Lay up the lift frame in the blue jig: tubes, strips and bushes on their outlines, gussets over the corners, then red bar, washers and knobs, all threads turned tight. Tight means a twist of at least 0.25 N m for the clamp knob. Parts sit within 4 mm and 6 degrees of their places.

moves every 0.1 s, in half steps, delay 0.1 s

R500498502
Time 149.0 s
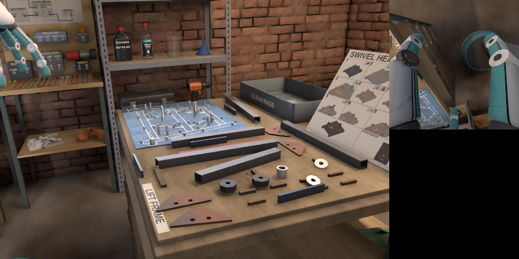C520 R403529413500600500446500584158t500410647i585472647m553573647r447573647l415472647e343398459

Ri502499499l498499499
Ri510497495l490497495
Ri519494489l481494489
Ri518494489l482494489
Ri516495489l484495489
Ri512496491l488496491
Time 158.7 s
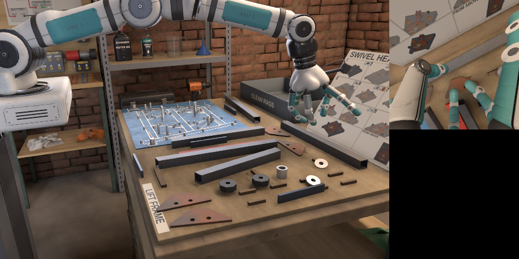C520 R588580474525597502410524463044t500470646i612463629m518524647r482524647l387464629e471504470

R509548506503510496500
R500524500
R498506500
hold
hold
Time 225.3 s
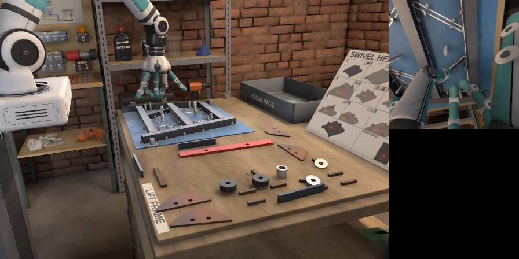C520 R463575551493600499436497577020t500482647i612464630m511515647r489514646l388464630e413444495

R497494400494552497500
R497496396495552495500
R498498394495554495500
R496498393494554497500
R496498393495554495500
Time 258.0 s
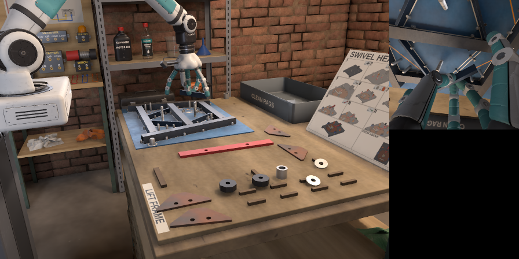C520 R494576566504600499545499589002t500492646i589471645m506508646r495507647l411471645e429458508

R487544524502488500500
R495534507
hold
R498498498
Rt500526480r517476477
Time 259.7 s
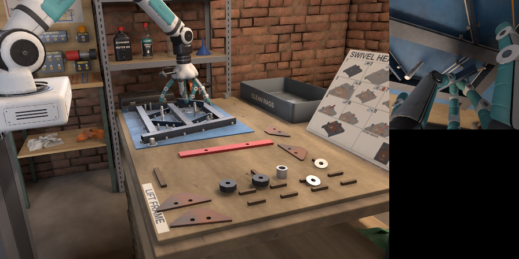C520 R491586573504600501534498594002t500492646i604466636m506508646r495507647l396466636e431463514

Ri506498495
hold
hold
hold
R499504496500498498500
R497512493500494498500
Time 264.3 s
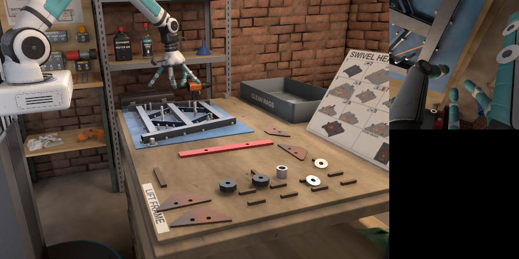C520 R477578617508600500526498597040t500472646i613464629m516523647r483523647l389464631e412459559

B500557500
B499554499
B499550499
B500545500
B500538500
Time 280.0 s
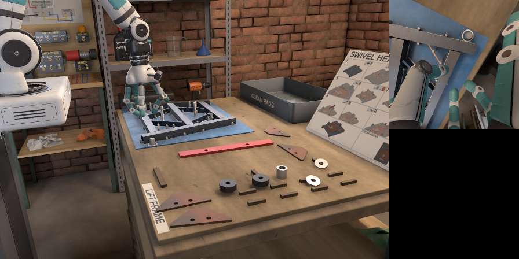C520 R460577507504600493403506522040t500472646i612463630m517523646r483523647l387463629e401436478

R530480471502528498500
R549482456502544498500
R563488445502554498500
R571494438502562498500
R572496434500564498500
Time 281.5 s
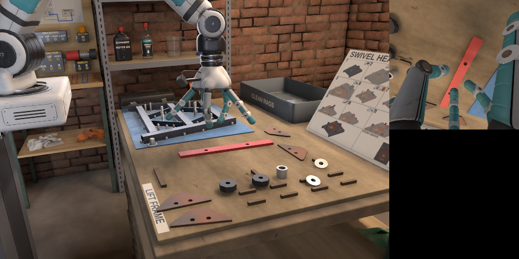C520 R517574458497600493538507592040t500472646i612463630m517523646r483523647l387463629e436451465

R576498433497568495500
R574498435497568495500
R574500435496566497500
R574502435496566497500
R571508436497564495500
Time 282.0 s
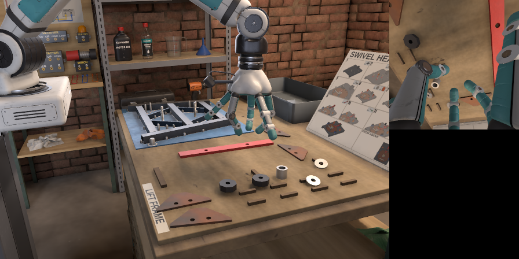C520 R538574440495600493587508550040t500472646i612463630m517523646r483523647l387463629e451466457

R566516441497560495500
R557530448496552497500
R547542458496544497500
R530546473498528498500
R512540488498512498500
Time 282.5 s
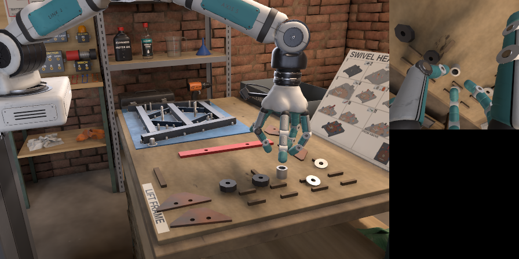C520 R552582428493600493599507508040t500472646i612463630m517523646r483523647l387463629e461483452

R503522496
hold
R498498502
hold
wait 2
R497498504
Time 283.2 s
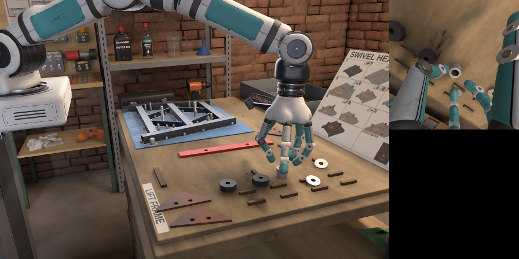C520 R553587427494600493600506505040t500472646i612463630m517523646r483523647l387463629e464488451

R495496505
hold
hold
hold
R498516500500502500500
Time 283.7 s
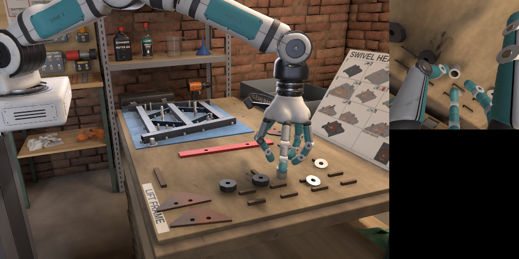C520 R553586427494600493600506505040t500472646i612463630m517523646r483523647l387463629e463487451

R496534499
R496536499
R498526500502500498500
R496514499
hold
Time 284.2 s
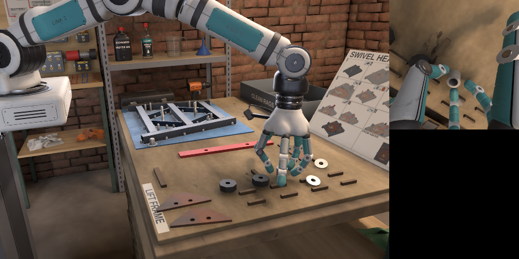C520 R553594427494600494600506504040t500472646i612463630m517523646r483523647l387463629e465491450

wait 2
Rt500501500m499499500r501499500
Rt500505500m497496500r503496500
Rt500508500m495493500r505493500
Rt500510500m494492500r507491500
Rt500506500m496495500r504495500
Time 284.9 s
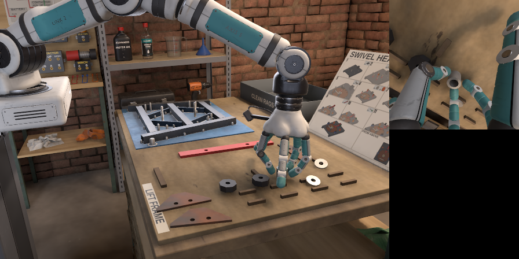C520 R553594427494600494600506504026t500479647i612463630m513517647r487517647l387463629e465491450

Rt500508496i499500501m495494496r505493496l502501501
Rt500518489i497501503m490487491r510486490l504502504
Rt500527481i494502505m485480484r515479483l506502505
R498496502t500527481i493503506m486480484l506502505
R498486502i494502505m485479484r515479483l506502505
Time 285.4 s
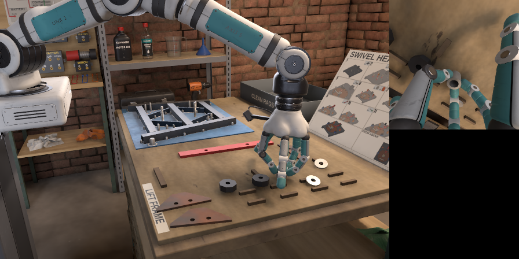C520 R553594427494600494600506504019t500483645i607465634m510515645r490515646l393465634e465491450

R498472502498502500500i494502505l506502505
R489454506498508500500i494502504r514479484l506502504
R477444516500516498500i494502504l506502504
R456448530500532498500i497501502l506502504
R437462541501546496500i495501503m486480485l507502504
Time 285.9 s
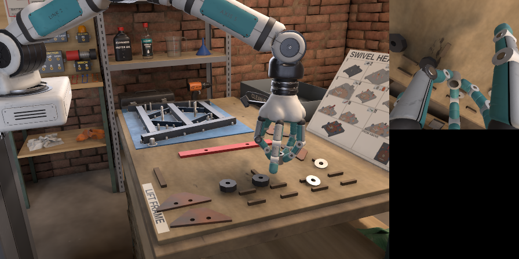C520 R549585429495600494600505494019t500483645i599468640m510515645r490515646l401468640e462483451

R427476549501554496500
R420486554501560496500
R416492555500564498500i497501501l503501502
R414496557500566498500i498501501l503501502
R414498557500566498500i498501501l503501501
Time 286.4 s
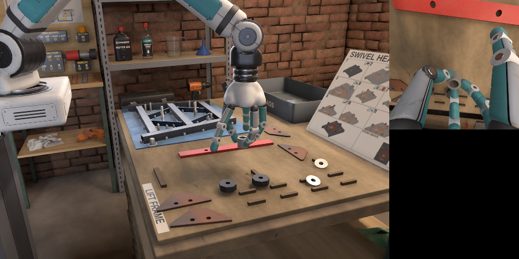C520 R526580445496600497578501437019t500483645i594469643m510515645r490515646l408470644e445459459

R416498557500566498500i497501502r514478484l501500500
R416498557500566498500
R414498557502566498500i498501501l501500500
R414498557502566498500
R414498557502566498500
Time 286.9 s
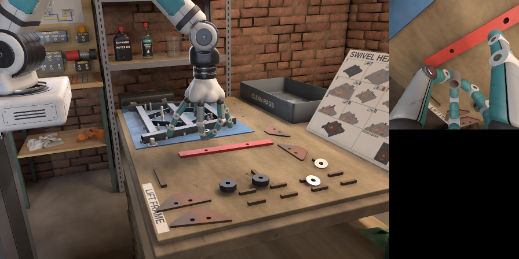C520 R503580462498600499525500403019t500483645i591471645m510515645r490515646l410471645e430447465

R414498555502566498500
R416498555502568500500
R416500555502566500500
R419502554504564501500
R421502552504560501500
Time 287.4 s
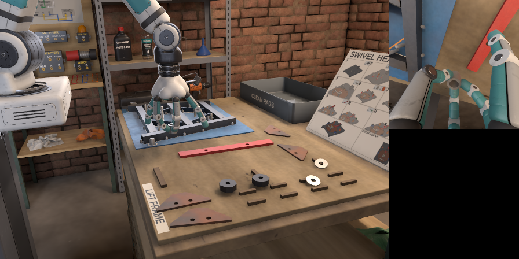C520 R479581477499600502463502407019t500483645i591471645m510515645r490515646l411471645e415440470

R428506547504556501500
R445512534502544500500
R463516522502530502500i499500500m486479484
R482510511502514502500
R493502503502504500500
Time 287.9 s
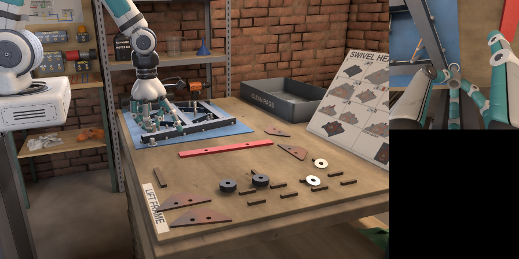C520 R466584486500600503433502426019t500483645i590471645m510515645r490515646l411471645e409438472

hold
hold
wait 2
R501500496
hold
R501500496
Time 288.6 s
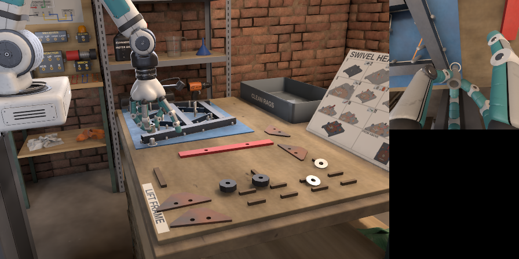C520 R466584486500600504433503426019t500483645i590471645m511515645r490515646l411471645e409438472

hold
hold
hold
R498508500502500502500
R498520500504500503500
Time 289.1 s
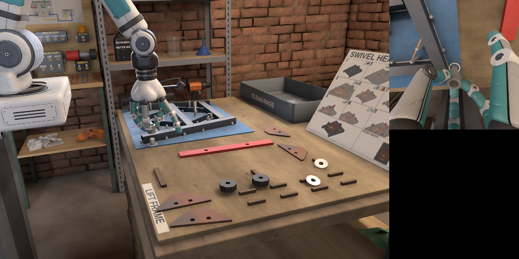C520 R466584486500600504433503426019t500483645i590471645m511515645r490515646l411471645e409438472

R500520498504500503500i499500500r513478483
R498516498
R498516500
R498518500
R498522498
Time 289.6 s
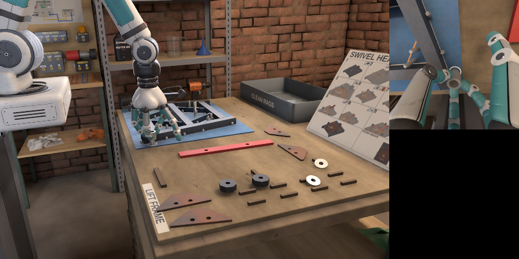C520 R466590486498600506433503426019t500483645i589471645m510515645r490514646l411471645e415440473

R498522498
R498512498
hold
hold
R498500500t500520487m490484489r510483488
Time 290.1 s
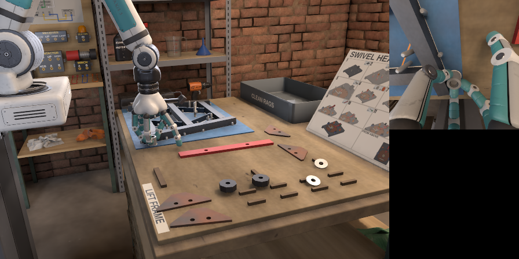C520 R466594486498600506433503426019t500483645i589471645m510515645r490514646l411471645e420442474

Rt500507497m496494497r504494497
Rt500499500m500501500r500501500
hold
Rt500500499m500501499r500500499
R500496498t500500499m500500499r499500499
R498476498t500497500i502500499m502502500r498502500l498500499
R499456494t500497500m502503500r497503500
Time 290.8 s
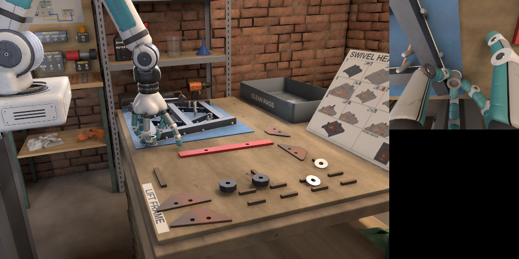C520 R466593486498600506433503426024t500480645i589471645m511517645r488516646l411471645e419442474

R505456472498500502500t500497500m502502500r498503500
R512466445495500503500i510497495l490497495
R520480425495500503500t500498501i515495491m501501501l487496492
R522490415493500503500m501501501l487496492
R523494411493500505500t500498501i512496492l488496491
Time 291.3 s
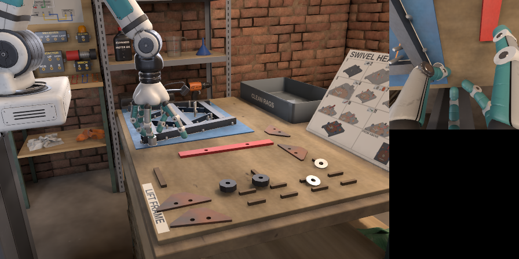C520 R470584471496600502433499426032t500476646i602467638m514519646r486519646l399467638e413439468

R523494409493500505500i508497494l491497493
R524496405491498504500i507497494l492497494
R525498401491498504500
R525498399491500504500i504499496r500501501
R527498399491500504500
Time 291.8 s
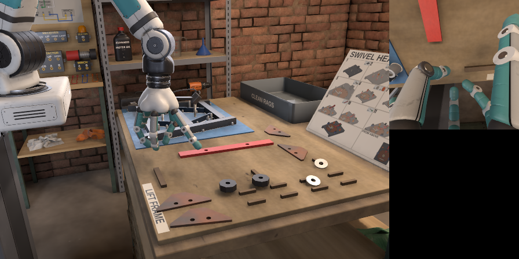C520 R477583444491600496434491426033t500475647i609464633m514520646r486520646l388463630e420442460

R527500399491498504500
R525500399491498504500
R525500401489500502500
R524502405491500502500
R524502407491500502500
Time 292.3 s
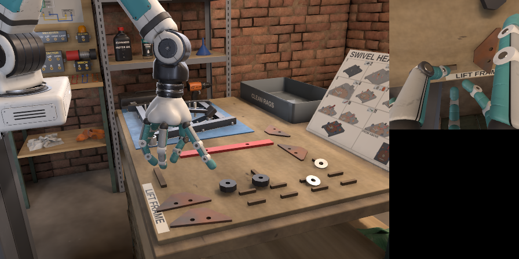C520 R485584416488599489435484426033t500475647i609465632m514520646r486521647l387463629e428448450

R523504409491500504500
R523506413491498504500
R519508420493498503500
R516512438494500501500
R511516455494500501500
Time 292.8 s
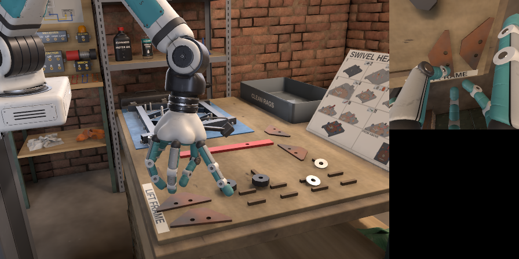C520 R491586394484597483436477427033t500475647i609465632m514520646r486521647l388463629e435456440

R504510478
hold
hold
hold
hold
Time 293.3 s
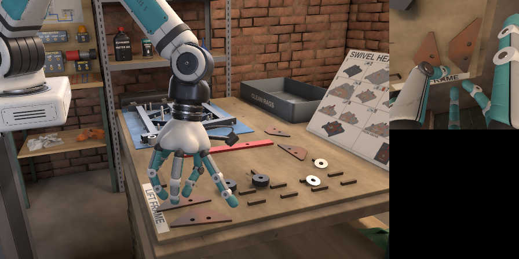C520 R492588391484597481436475427033t500475647i609465632m514520646r486521647l388463629e436457438

hold
hold
R497496504
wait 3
R496504501t500503500m498498500r502496500
R494512501502502500500t500505500m498496500r503495500
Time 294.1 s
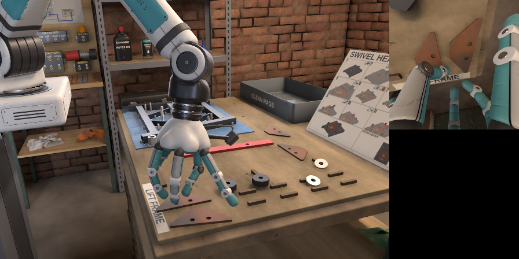C520 R492588391484597481436475427033t500476647i609465632m514519646r486520647l388463629e436457439

R494522499t500505500m497496500
R494530499m499498500r501498499
R496530501t500507496i502499498m496495497r505494496l502501501
R498522502t500501500i503499497m499499500r501498500l500500499
R498512502t500503499m498497499r502497499l499500500
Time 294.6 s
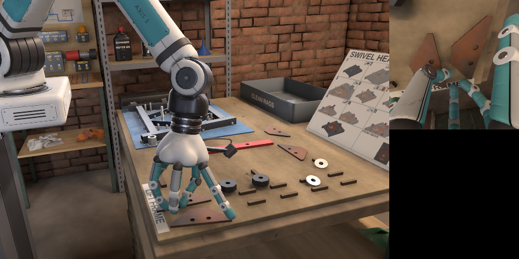C520 R491595391483597482435476428017t500484645i609465633m510514645r491513645l389464630e439461437

Rt500509496i501500499m495493496r504494496l502501502
Rt500517490i497501502m491487491r509487491l504501503
Rt500513493i495502504m493490494r507490494l506502505
R500498502t500490505i503499498m504506504r496506504l497499498
R497498514t500487507l497499498
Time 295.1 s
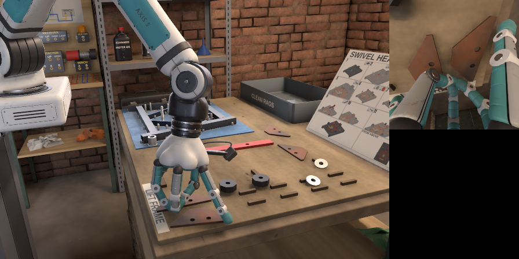C520 R491596391484597482435476428000t500494640i603467638m507506641r494506641l392465633e439461436

R497498528t500489506l496499496
R495496536r498504502
R495498538t500498501i504499497
R495498536i504499496
R495498536t500498501l500500501
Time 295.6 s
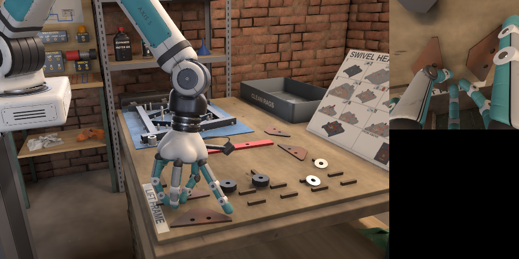C520 R490596399484597482435476428019t500483646i609465633m511514646r490514646l388464629e439459440

R496492532i503499497
R497484526i502499498l500500501
R497472516
R497466506
R498478502t500501500
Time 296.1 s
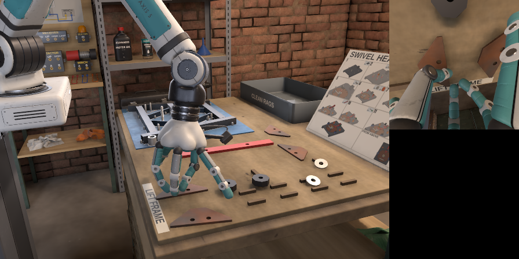C520 R490590406484597482435476428020t500481647i612464629m511514646r490514646l388464630e436455445

R498492500l499499499
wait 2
Rl499500499
hold
R498490500502494500500t500496500m502503501r498503501
R500476500504488501500t500493500m504506501r496506501
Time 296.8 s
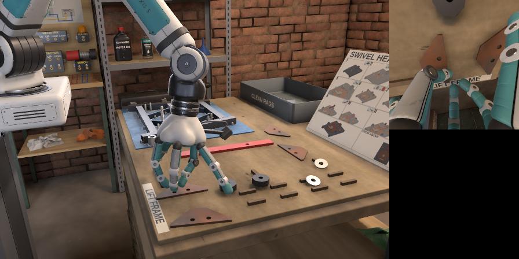C520 R490589406484597483437476426020t500482647i612464629m511515646r489515646l389464631e436454445

R502470502508476500500t500490500m506509500r494508500
R501476504515460499500t500489500m507510500r493509500l498499498
R503484505518450499500t500489500m507510500r493510500
R505490505519444497500t500489500m507510500r493510500
R506494503517442495500t500489500m507510500r493510500
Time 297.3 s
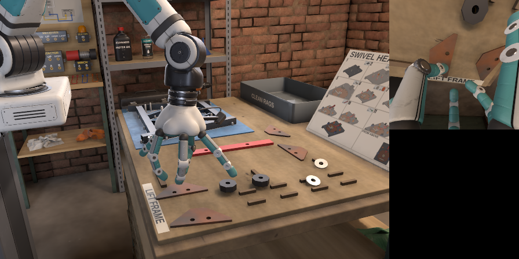C520 R491584407489599489464486408048t500467647i612464629m519526647r481526647l387463629e432452445

R506498503517442495500t500488500m507510500r493510500
R505502505515444495500t500488500m507510500r493510500
R503506505514446492500t500488500m507510500r493510500
R501510504511454494500t500489500m507510500r493510500
R502514502509466496500t500489500m507510500r493510500
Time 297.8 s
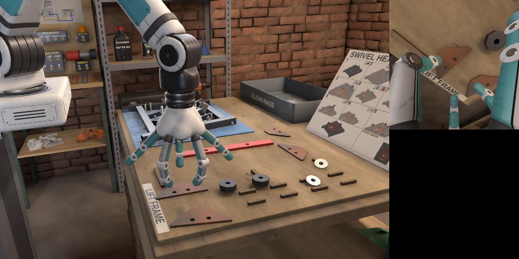C520 R493585408497600500516501401084t500449647i612464629m529540647r471540647l387463629e430451443

R502514500505480495500t500489500m507510500r493510500
Rt500491500m506508500r494508500
R498500502500498500500
hold
hold
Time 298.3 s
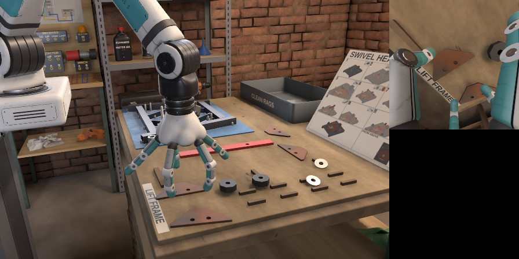C520 R494587408499600503529503404112t500436647i612464629m538552647r463552647l387463629e431453441

R494514501502502500500
R492530500
R496536499
R498534500
R498528502
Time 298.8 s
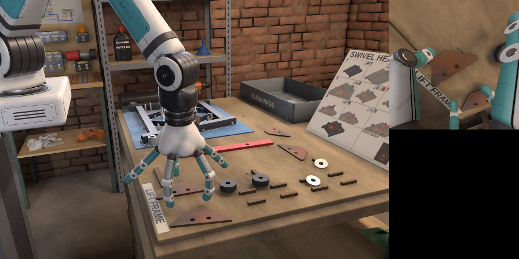C520 R493594408498600504528505404113t500436647i612464629m538552647r462552647l387463629e434455439

R498522502
Rr500501500
Rr500502500
R498512502
Rm501501501r500502501
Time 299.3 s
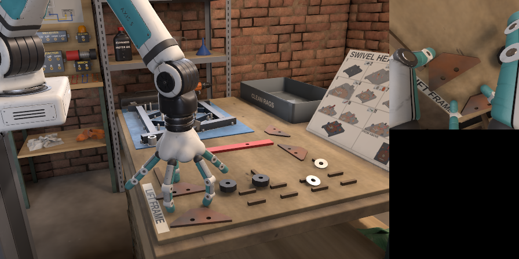C520 R493596408500600502528502404113t500435647i612464629m537552646r461552646l387463629e436457439

Rt500502500m499498501r503499501
Rt500505500m497495501r505495501
Rt500508500m495492501r507492501
Rt500510500m493490501r509490501
Rt500499500
Rt500495499m493490500r509491500
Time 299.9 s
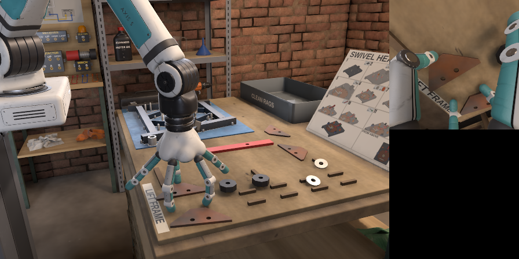C520 R494596408500600501528501404101t500443647i612464629m535548647r464548647l387463629e436457439

Rt500494500m493491500r508491500
Rt500497500m493491500r508491500
Rm493490500r508491500
Rm493490500r508491500
Rm493490500r507491500
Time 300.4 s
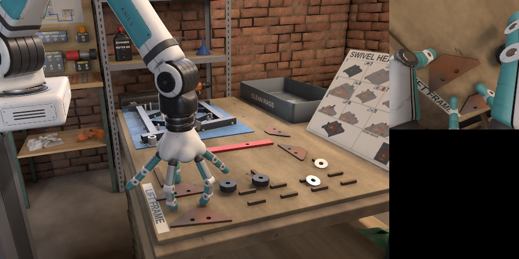C520 R494596408500600501528501404093t500437647i612464629m530541647r471540646l387463629e436457439

Rm493490500r507491500
Rm493490500r507491500
Rm493490500r507491500
Rm493490500r507491500
Rm493490500r507491500
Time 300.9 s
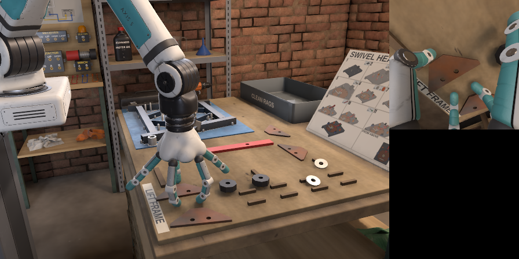C520 R494596408500600502529502404079t500437647i612464629m524534647r478531646l387463629e436457439

Rm493490500r507491500
Rm493490500r506491500
Rm493490500r502496500
Rm497496500r502496500
Rm498496501
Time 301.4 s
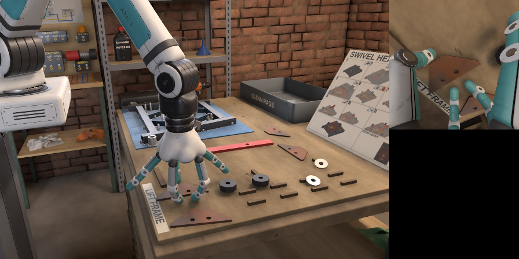C520 R494597408500600502529502404061t500437647i612464629m516522646r485521646l387463629e436457439

Rt500501500m501500501r499501501
Rt500510499i498500502m497495498r502496498l502501501
Rt500522497i495502505m492488493r508489493l504501504
Rt500532492i494502505m486480487r514481487l506502506
Rt500528492i494502505m487483489r512482489l506502505
Ri494502505m490485493r510484492l506502505
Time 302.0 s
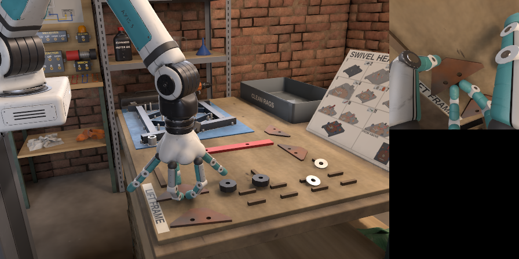C520 R493597409499600504528504404035t500453644i608465634m508513641r493513641l392465634e436457438

Rt500518495i494502505l504502503
Ri494502505m491486491l502501501
Rt500520494i497501502r508486490l501501501
Rt500522493m491486489r509486489l504501502
Rm490486489r509485489l505501503
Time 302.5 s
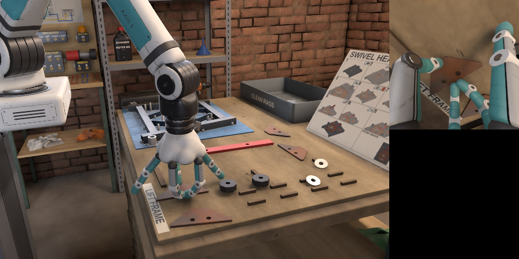C520 R493597408499600505528505404029t500455644i600468640m507510642r495510642l398467638e436457438

Rt500523492i501500499r509485488l503501502
Rl505501503
R496496501
R496484501
R498466502
